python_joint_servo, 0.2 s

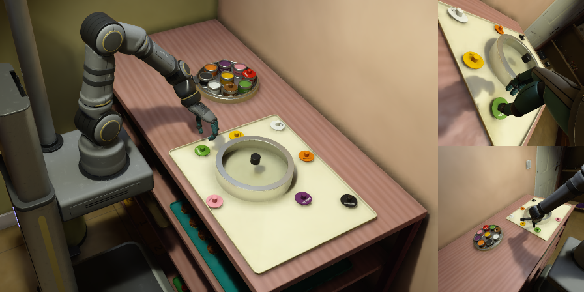R joints -16 2 -4 137 -54 46 118, 384 -37 66, 0 0 -100, 42 -91 0, 28, tips 13 19 104, 18 60 105, 3 60 105. Torso joints 525. Base. Camera -244 -1098 1141, 40 62 -67, 86 -50 5
arm.servo_j([-0.275, 0.041, -0.077, 2.384, -0.947, 0.805, 2.052])
arm.gripper.move(0.028)
arm.move_thumb(0.013, 0.019, 0.104)
arm.move_index(0.018, 0.060, 0.105)
arm.move_middle(0.003, 0.060, 0.105)
torso.move(0.525)
base.move(0.000, 0.000, 0.000)

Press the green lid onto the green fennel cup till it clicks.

arm.servo_j([-0.253, 0.027, -0.100, 2.468, -1.021, 0.751, 2.118])
arm.move_thumb(0.013, 0.018, 0.104)
